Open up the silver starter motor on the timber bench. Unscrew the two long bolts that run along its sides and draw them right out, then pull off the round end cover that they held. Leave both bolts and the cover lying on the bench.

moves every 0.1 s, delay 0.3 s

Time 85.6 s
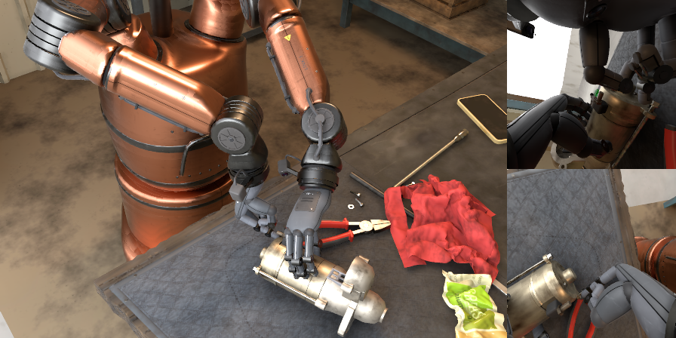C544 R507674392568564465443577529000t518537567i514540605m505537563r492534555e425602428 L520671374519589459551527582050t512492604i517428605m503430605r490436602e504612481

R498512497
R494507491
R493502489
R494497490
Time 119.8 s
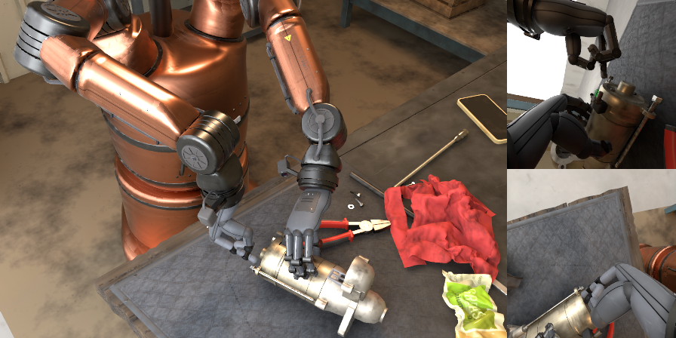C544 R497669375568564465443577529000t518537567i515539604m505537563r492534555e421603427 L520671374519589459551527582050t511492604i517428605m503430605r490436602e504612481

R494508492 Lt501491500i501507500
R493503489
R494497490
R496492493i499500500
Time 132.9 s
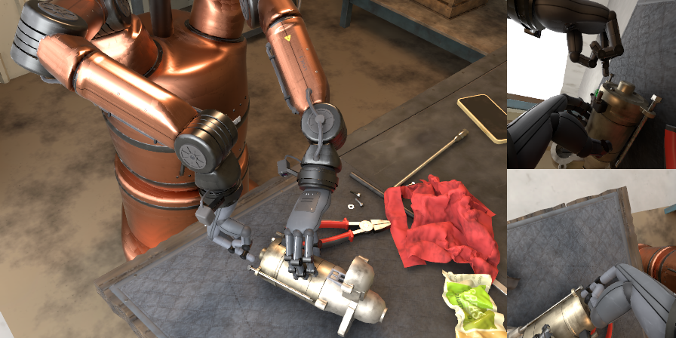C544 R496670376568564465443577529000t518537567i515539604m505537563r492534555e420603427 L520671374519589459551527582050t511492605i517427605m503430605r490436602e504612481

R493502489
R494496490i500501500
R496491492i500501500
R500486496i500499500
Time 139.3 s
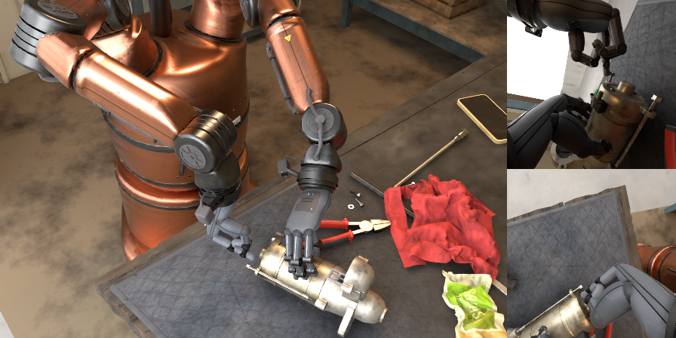C544 R496671377568564465443577529000t518537567i515538604m505537563r492534555e420603427 L520671374519589459551527582050t512492604i517427605m503430605r490436602e504612481

R493503489
R493497489
R496491492i500502501
R500486497
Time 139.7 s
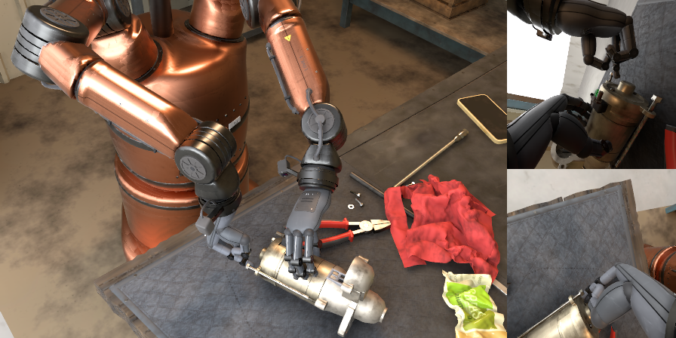C544 R495675376568564466443577529000t518537567i515539604m505537563r492534555e420605426 L520671374519589459551527582050t512492604i517427605m503430605r490436602e504612481

R502484501i499501500
R504489506
R507497511i500499500e500497501
R507506511e500502499
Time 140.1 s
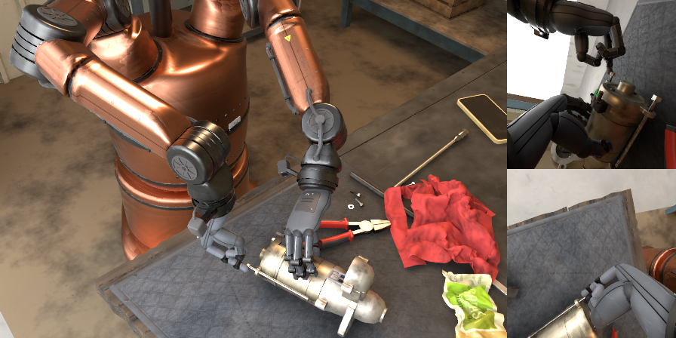C544 R493671373568564465443577529000t518537567i515542605m505537563r492534555e419605426 L520671374519589459551527582050t512492604i517427605m503430605r490436602e504612481

R505512508
R501514502
R498512497
R495507492
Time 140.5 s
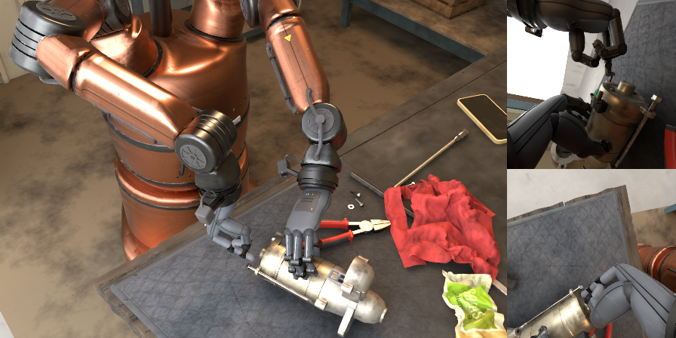C544 R496670377568564465443577529000t518537567i515540604m505537563r492534555e419603427 L520671374519589459551527582050t512492604i517427605m503430605r490436602e504612481

R493502489
R494497490
R496492493
R499487497
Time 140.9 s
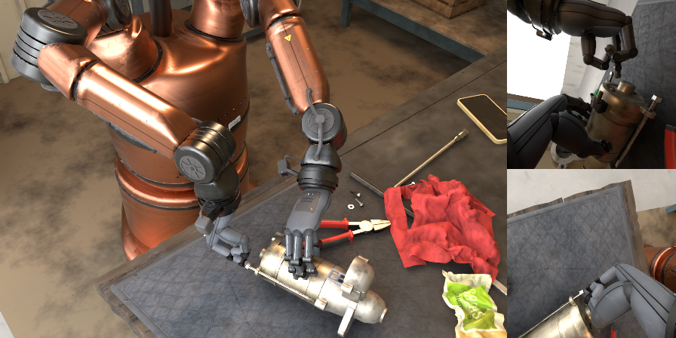C544 R495675375568564465443577529000t518537567i514541605m505537563r492534555e419606426 L520671374519589459551527582050t512492604i517427605m503430605r490436602e504612481

R501485501i500497499
R505489507i500498499
R507497511i500499500
R507506510
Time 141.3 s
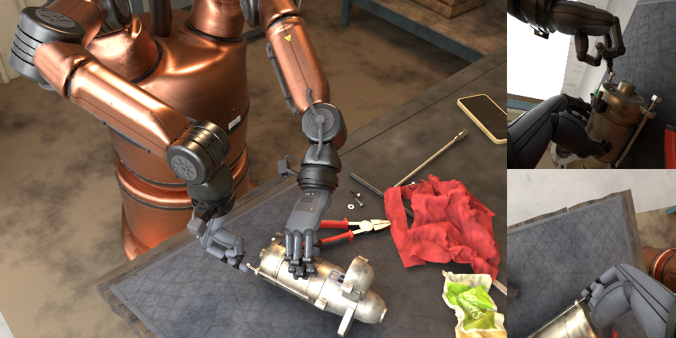C544 R493671373568564465443577529000t518537567i514541605m505537563r492534555e419605426 L520671374519589459551527582050t512492604i517427605m503430605r490436602e504612481

R505512508i500501500
R501513503
R498512497
R495508491
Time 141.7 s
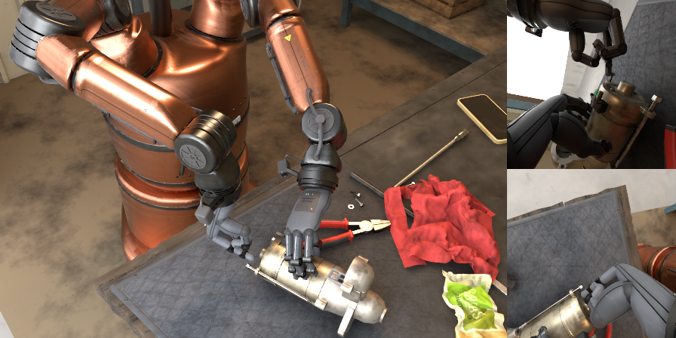C544 R496670377568564465443577529000t518537567i515540604m505537563r492534555e419603427 L520671374519589459551527582050t512492604i517427605m503430605r490436602e504612481

R493502489
R494496490i499504502
R496492494i500498500
R499488497
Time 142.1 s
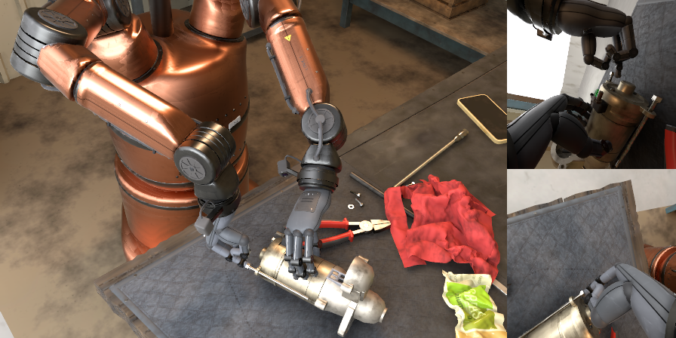C544 R495675375568564465443577529000t518537567i514541605m505537563r492534555e419606426 L520671374519589459551527582050t512492604i517427605m503430605r490436602e504612481

R501485501i501494498
R505489507
R507496510i500499500
R505500507i500501501
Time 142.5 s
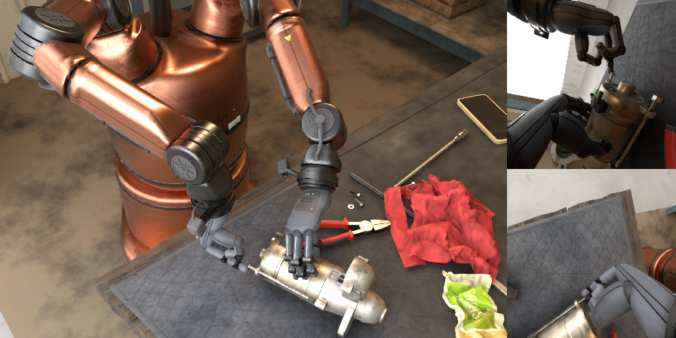C544 R493671373568564465443577529000t518537567i514541605m505537563r492534555e418605426 L520671374519589459551527582050t512492604i517428605m503430605r490436602e504612481

hold
hold
Ri500501500
R498499500 L501505501t502493500i501506500m500503499
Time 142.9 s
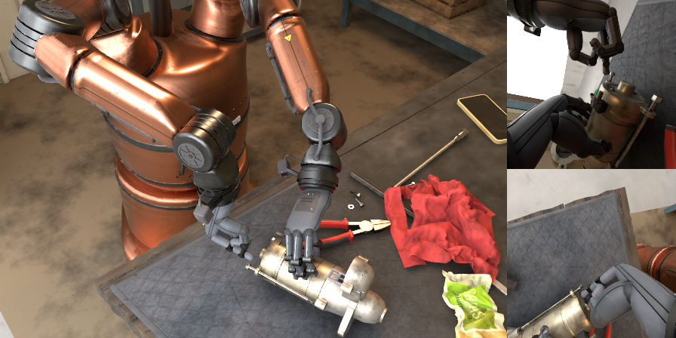C544 R495669376568564465443577529000t518537567i515540604m505537563r492534555e419603427 L520671374519589459551527582050t512492604i517427605m503430605r490436602e504612481

R491494505 L502497502t501498500i500502500m500501500
R484489509499499501500 L503487504t500501500i500499500m500499500r500499500
R487491507496495503500i500501501 L503479505t500504500i499497500m500497500r500496500
R494494503492490506500 L503476505t500505500i500497500m500495500r500492500
R498498501490488508500 L507480508i500499500r500490500
